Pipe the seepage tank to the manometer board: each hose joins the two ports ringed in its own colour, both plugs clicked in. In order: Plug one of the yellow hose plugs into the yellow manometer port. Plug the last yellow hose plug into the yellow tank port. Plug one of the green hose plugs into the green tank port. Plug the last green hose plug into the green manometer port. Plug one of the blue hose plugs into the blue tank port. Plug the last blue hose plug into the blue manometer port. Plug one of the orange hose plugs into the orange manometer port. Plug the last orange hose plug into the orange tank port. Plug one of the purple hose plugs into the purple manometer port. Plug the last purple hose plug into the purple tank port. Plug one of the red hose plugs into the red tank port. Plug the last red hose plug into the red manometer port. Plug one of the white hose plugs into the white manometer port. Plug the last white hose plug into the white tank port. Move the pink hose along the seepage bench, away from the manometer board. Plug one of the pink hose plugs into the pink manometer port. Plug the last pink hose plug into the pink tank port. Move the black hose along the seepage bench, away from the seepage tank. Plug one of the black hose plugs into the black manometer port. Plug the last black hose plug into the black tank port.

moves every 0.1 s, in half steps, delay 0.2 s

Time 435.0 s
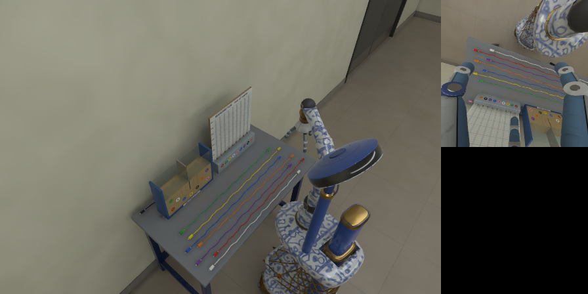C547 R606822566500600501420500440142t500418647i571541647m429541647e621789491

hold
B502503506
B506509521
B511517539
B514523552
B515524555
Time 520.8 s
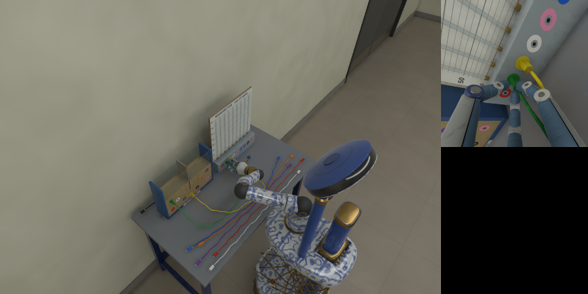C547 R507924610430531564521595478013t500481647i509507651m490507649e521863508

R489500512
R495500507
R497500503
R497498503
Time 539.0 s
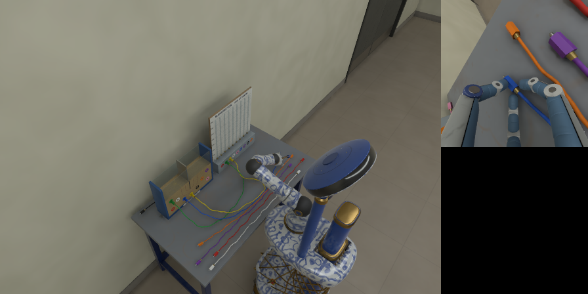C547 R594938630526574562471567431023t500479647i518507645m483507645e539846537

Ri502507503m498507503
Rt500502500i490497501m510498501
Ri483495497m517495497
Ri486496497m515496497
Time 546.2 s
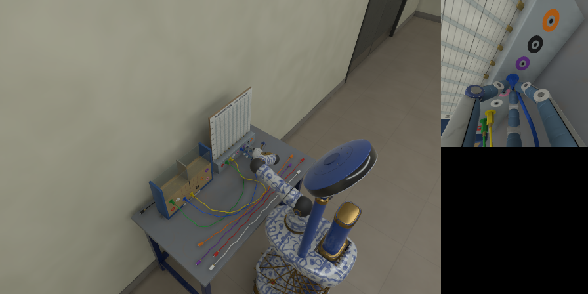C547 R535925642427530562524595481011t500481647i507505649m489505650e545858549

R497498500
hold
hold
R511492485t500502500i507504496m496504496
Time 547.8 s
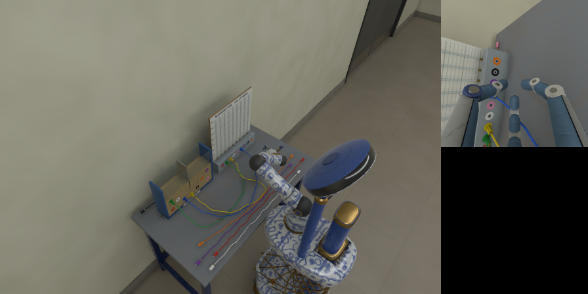C547 R570919632472555579508583445027t500478647i518511647m481511647e543837536

R576496488479554497500
R578496487486554496500
R579498486489554496500
R578504487491554495500
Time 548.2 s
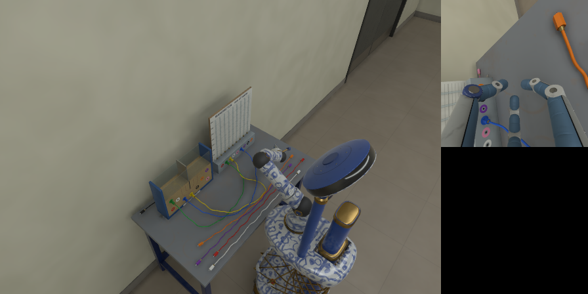C547 R587918629501568574487573433027t500478647i518511647m481511647e547827532

R574512495491554495500
R566524505491550495500
R559534511489544496500
R544534515490532498500
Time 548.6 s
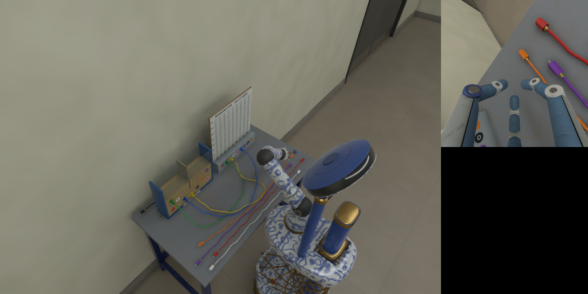C547 R603920627529572563463569438027t500478647i518511647m481511647e553822534

R530528517493520498500
R516518510
R505508503500502500500
hold
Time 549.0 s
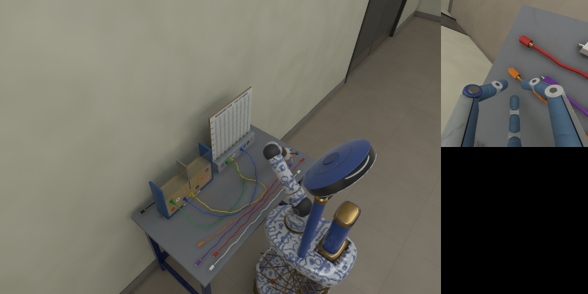C547 R612927630543575551452567443027t500478647i518511647m481511647e563824544

hold
hold
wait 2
R512516514
R523532528
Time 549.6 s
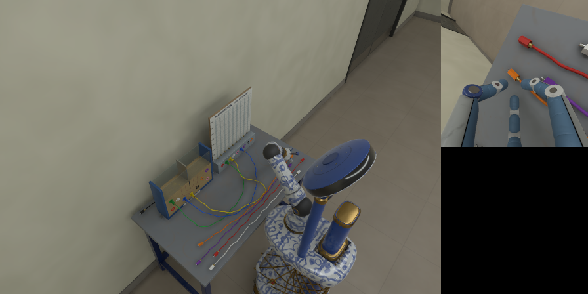C547 R613928630543574551452567443027t500478647i518511646m481511647e562825545

R524540529
R517538520
R509534511
R504528505500498500500
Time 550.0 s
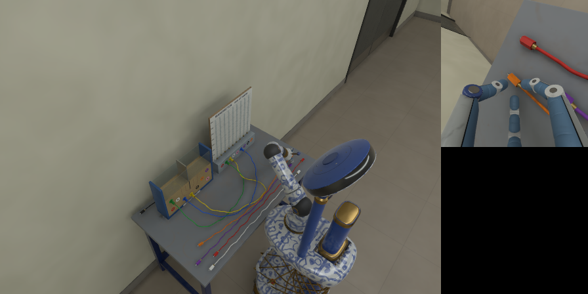C547 R616933635543574551452567443027t500478647i518511646m481511647e564830550

R501516502
hold
Ri501505502m500505502
hold
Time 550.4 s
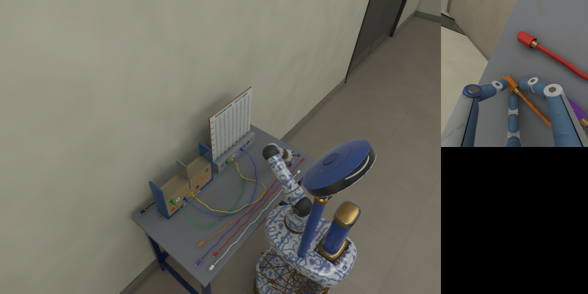C547 R617938636542574552453567443024t500478647i518507645m482507645e563835553

Rt500502500i490497501m510497501
Ri483496497m517496497
Rt500502500i482498497m519498496
Ri479498493m522498492
Ri476498490m524498489
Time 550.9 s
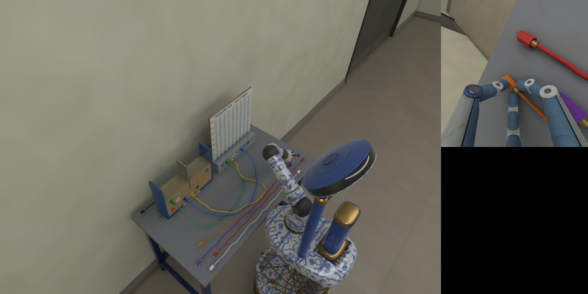C547 R617939636542574552453567443012t500480647i511504646m489503646e563835553

Ri477498489m524498488
Ri477499488
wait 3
R497484503500496500500
R491464505500490500500
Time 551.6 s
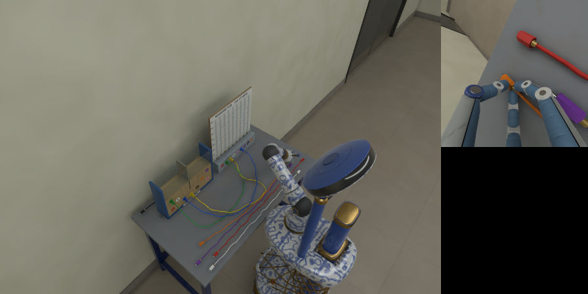C547 R617938636542574552453567443009t500481647i509502647m491502647e563835553

R478448508501478502500
R465446511503466503500
R455456514501458502500
R449466517500456500500
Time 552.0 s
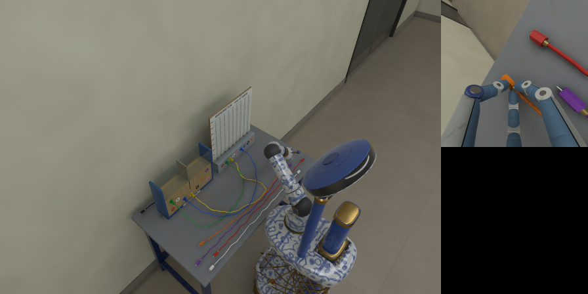C547 R614931637536574557459567438010t500481647i509503647m491503648e565830550

R444476518500456500500
R443482519500454500500
R443488519500454497500
R444490521501456494500
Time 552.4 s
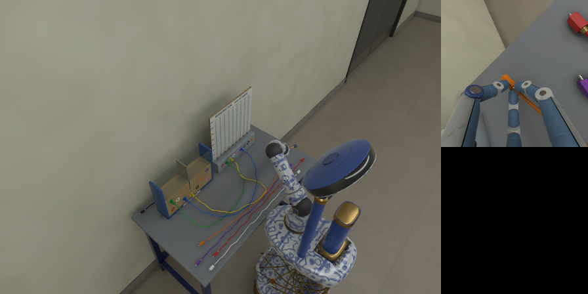C547 R602924641516574565481567428010t500481647i509503647m491503648e566824546

R444490521501456494500
R444490521502456496500
R445490522502456496500
R444492523502456499500
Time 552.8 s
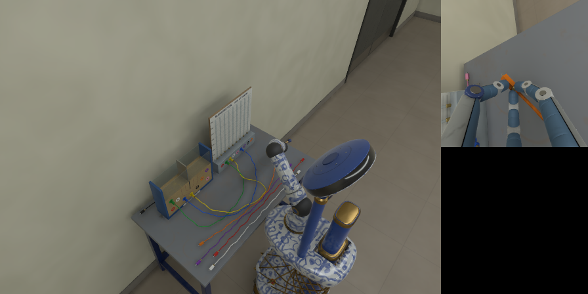C547 R589922646497574567508567426010t500481647i509503647m491503648e567823546

R445492525501454502500
R447494526500456503500
R448500528498456504500
R449506532498456504500
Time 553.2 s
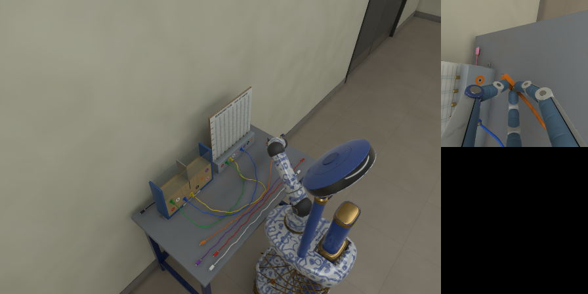C547 R577920651476573564532568434010t500481647i509503647m491503648e569825549

R455516537499456506500
R457524539498460507500
R463522534498470504500
R471516527500482503500
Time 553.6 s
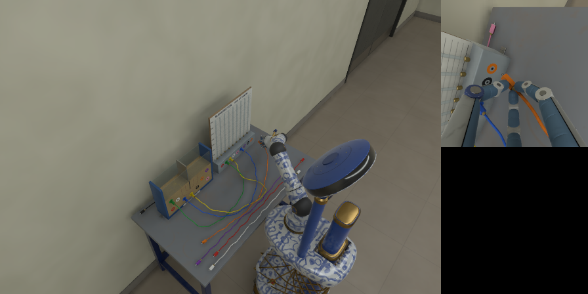C547 R566922657456573551550568446010t500481647i509503647m491503648e573833557

R482508515500492503500
R494504508
hold
hold
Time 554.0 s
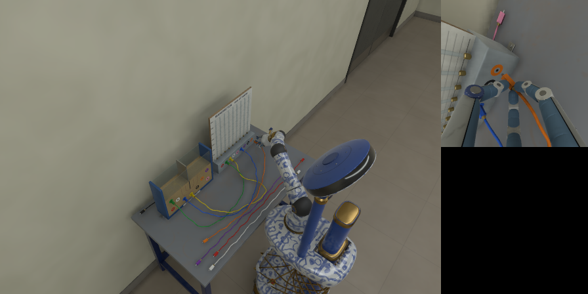C547 R560925662449573545555568451010t500481647i509503647m491503648e576843563

hold
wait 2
R492496506497496497500
R485494510496492495500
R486496509496494495500
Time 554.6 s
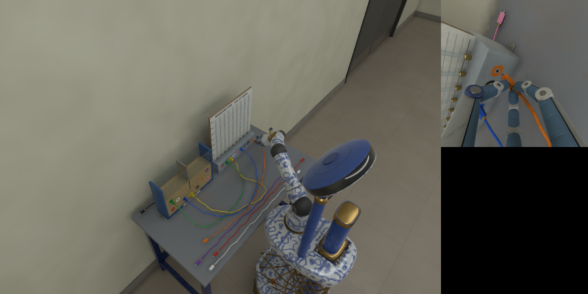C547 R560925662449573545555568451010t500481647i509503647m491503648e577843563

R492496506
R492498506
R492500506
R492500506
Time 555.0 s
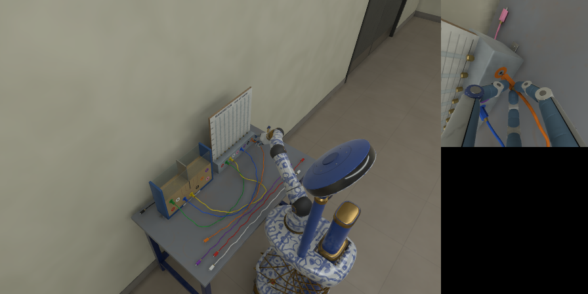C547 R558925664449576541558565452010t500481647i509503647m491503648e576847564

R492498506503500503500
R494500505510500512500
R496502501519500523500
R498502501525500526500
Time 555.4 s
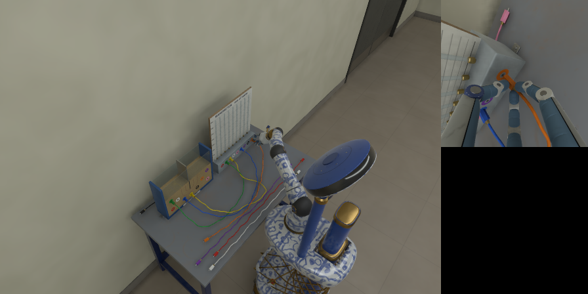C547 R557925665449575542558566452011t500481647i509505648m491505648e576848565

R497502500526500528500
R498502501524500529500
R497502503524500529500
R497502503524500529500
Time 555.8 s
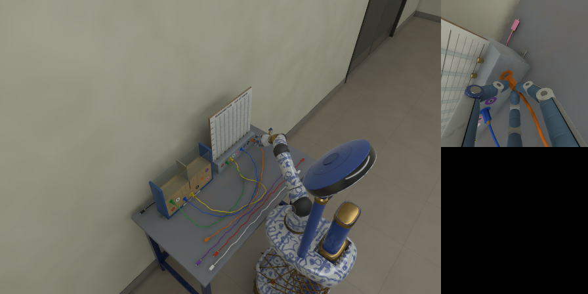C547 R557925665436555553543583465011t500481647i509506648m491506648e583846566

R494502502526500528500
R495502504518500519500
R494498505509500511500
hold
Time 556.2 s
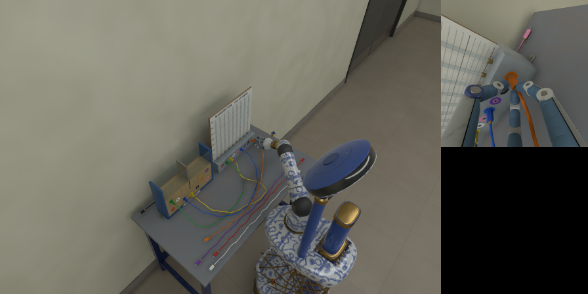C547 R557925665428535560528594479012t500481647i509507648m491506648e588849568

hold
R491496505
R490496506
R486496509
R482496513
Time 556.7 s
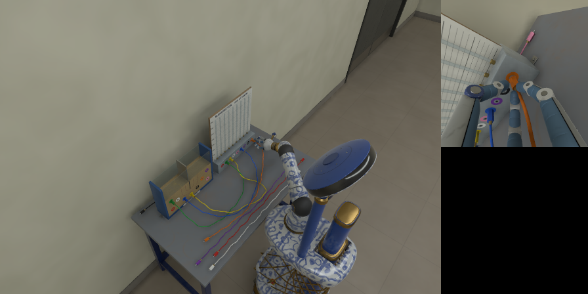C547 R557925665427530561524595482012t500481647i509507648m491506648e589851569

R479496515
R476498518
R474498519
R477498516
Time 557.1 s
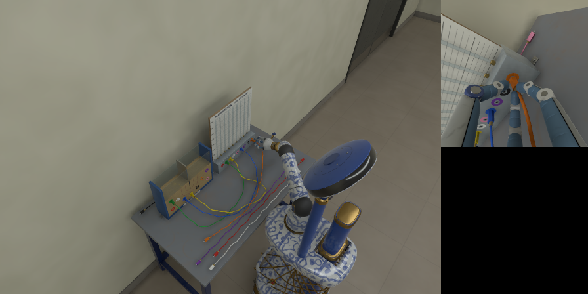C547 R556924666427531561525595482013t500481647i509508648m490508648e588852569

hold
R479498515
R484498508
R490498503
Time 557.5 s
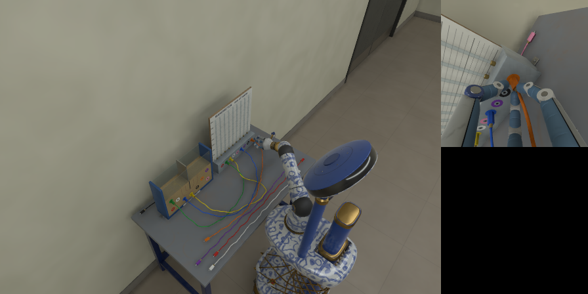C547 R556924666427531561525595481013t500481647i508508648m490508648e588852569

R493498501
R493498501
R494498502
hold
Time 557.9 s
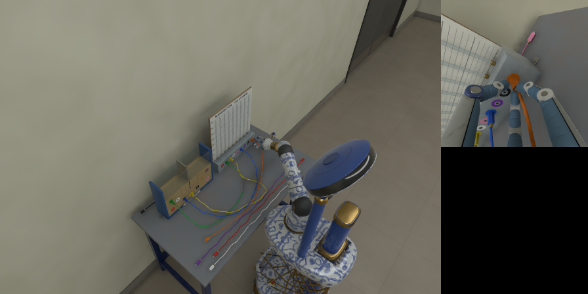C547 R556924666427530561524595482013t500481647i509508648m490507648e588851569

hold
R508492488i509502498m493502498
R525482474t500498500i513504497m489504497
R539460460502498499500i513504497m486505497
R536440452499494496500i507503500m493503500
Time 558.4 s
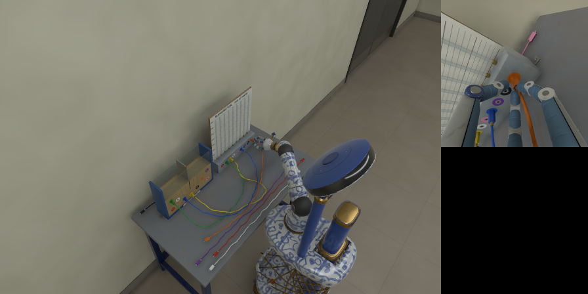C547 R557924664427530561524595482014t500481647i511508646m490507646e588850569

R509420443497486490500i501501501m499501501e505412462
R482406432496476483500i498500502
R465406420495470478500
R454422411494468477500
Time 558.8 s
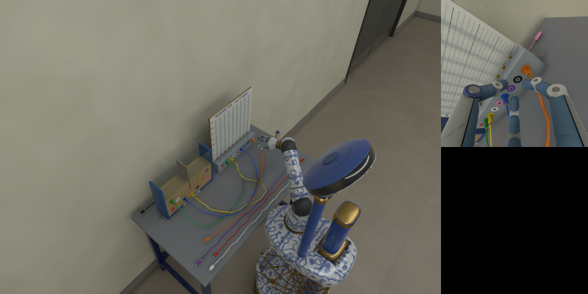C547 R561910653425534557530594483029t500479647i520511646m480511646e590836563

R448456397495466478500
R445490387493466480500
R441508383493468480500
R440512381493468480500
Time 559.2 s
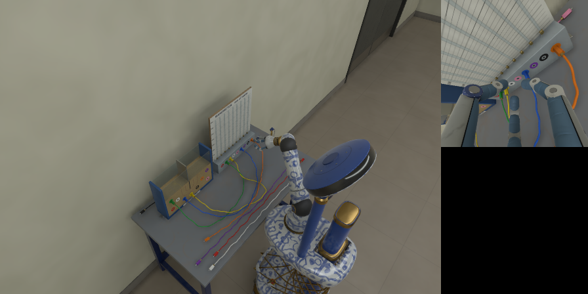C547 R552898632421548538547587489027t500479647i519511647m481511646e585818550

R441512380493468480500
R443514381493468480500
R441514380493468482500
R441514380493470485500
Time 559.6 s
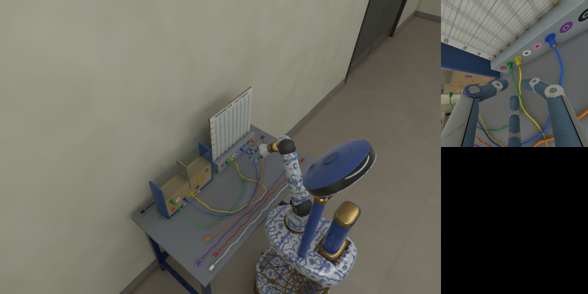C547 R539901607422560519561579497027t500479647i519511647m481511646e580809538

R444514380494472487500
R443516378493474488500
R444514380492476491500
R446514379492476491500
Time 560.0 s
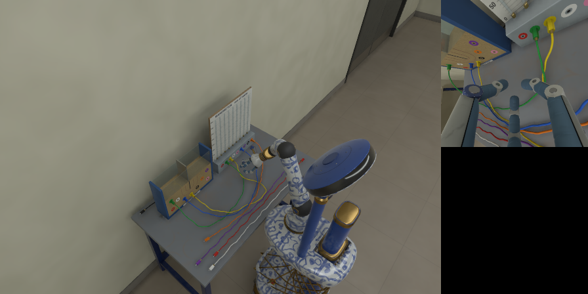C547 R527904581427568501568573508027t500479647i519511647m481511646e577802527

R447514380495476491500
R444514380495474491500
R445514381495476494500
R445514381495478494500
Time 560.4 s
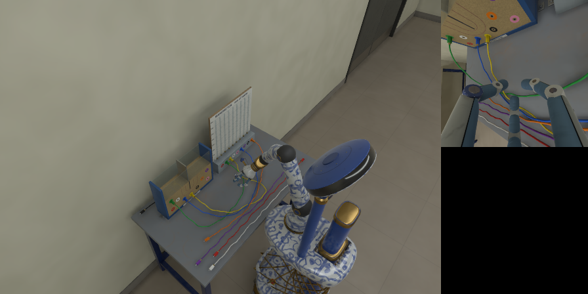C547 R515907555433573486571568517027t500479647i519511647m481511646e576799518

R447514380497478497500
R446516379499478498500e475500466
R447514380499480498500
R446514379499480498500
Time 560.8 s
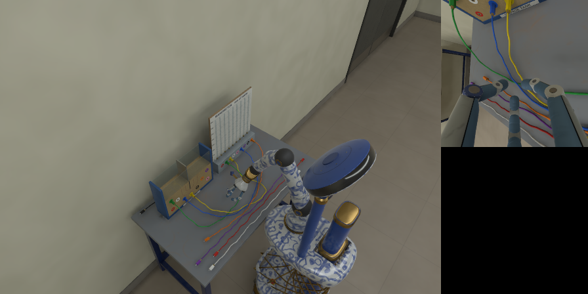C547 R502911526440575472569566528027t500479647i519511647m481511646e571798509

R448514385499480498500
R450516390499482498500
R454524401500484503500
R458532418501488504500
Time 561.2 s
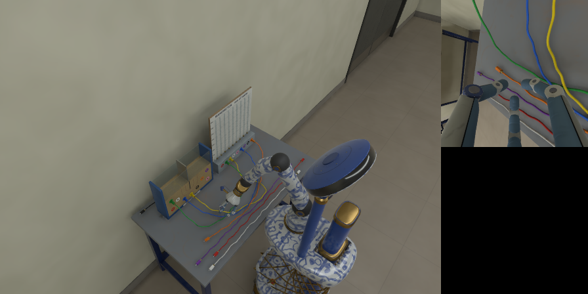C547 R492914504445576465566565537027t500479647i519511647m481511646e566799504

R463542437501492504500
R466546453501496504500
R473540468501498504500
R479532478
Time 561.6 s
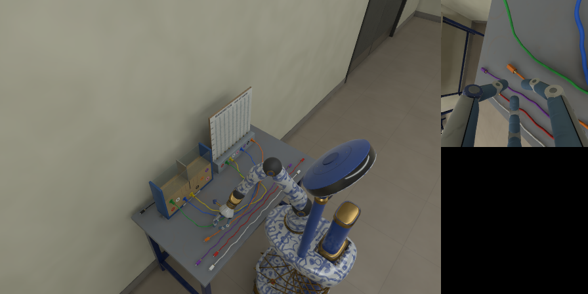C547 R483923486447575461561566543027t500479647i519511647m481511646e554805501

R488518489501500502500
R495506497
hold
hold
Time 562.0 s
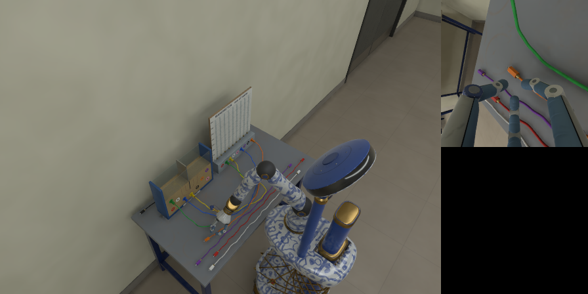C547 R479928483446574461560567544027t500479647i519511647m481511646e549809500

R500500500
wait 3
R482516491
R466532481500498500500
R465540480
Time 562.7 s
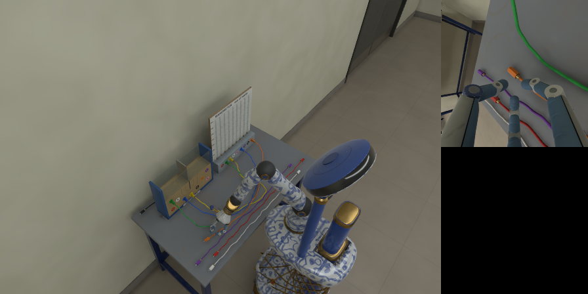C547 R479928483446574461560567544027t500479647i519511647m481511646e548810500

R476538486
R488536492
R495530497
R497516500
